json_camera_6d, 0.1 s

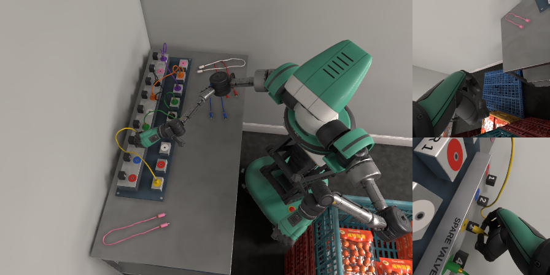R -317 -4 1536, -69 -22 69, -60 70 -38, 1, tips 18 36 106, 18 59 108, 7 45 63, -10 43 55, -22 42 51. L 273 334 1113, 13 70 70, 90 -38 20, 11, tips 17 -28 106, 18 -65 108, 6 -44 74, -10 -40 66, -22 -39 60. Base. Camera 1412, -2 -52 -86
{"right": {"position": [-0.317, -0.004, 1.536], "rotation": [0.396, 0.676, 0.621, -0.603, 0.702, -0.380], "gripper": 0.001, "thumb": [0.018, 0.036, 0.106], "index": [0.018, 0.059, 0.108], "middle": [0.007, 0.045, 0.063], "ring": [-0.010, 0.043, 0.055], "little": [-0.022, 0.042, 0.051]}, "left": {"position": [0.273, 0.334, 1.113], "rotation": [-0.407, -0.609, 0.680, 0.904, -0.375, 0.205], "gripper": 0.011, "thumb": [0.017, -0.028, 0.106], "index": [0.018, -0.065, 0.108], "middle": [0.006, -0.044, 0.074], "ring": [-0.010, -0.040, 0.066], "little": [-0.022, -0.039, 0.060]}, "base": [0.000, 0.000, 0.000]}

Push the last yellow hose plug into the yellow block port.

{"right": {"position": [-0.317, -0.002, 1.539], "rotation": [0.393, 0.679, 0.620, -0.606, 0.698, -0.381], "gripper": 0.000, "thumb": [0.021, 0.061, 0.088], "index": [0.024, 0.033, 0.087], "middle": [0.007, 0.044, 0.063], "ring": [-0.010, 0.044, 0.055], "little": [-0.022, 0.042, 0.051]}, "left": {"position": [0.274, 0.335, 1.113], "rotation": [-0.407, -0.610, 0.680, 0.904, -0.375, 0.205], "gripper": 0.012, "thumb": [0.018, -0.027, 0.107], "index": [0.018, -0.066, 0.107], "middle": [0.006, -0.044, 0.074], "ring": [-0.010, -0.040, 0.066], "little": [-0.021, -0.039, 0.060]}, "base": [0.000, 0.000, 0.000]}
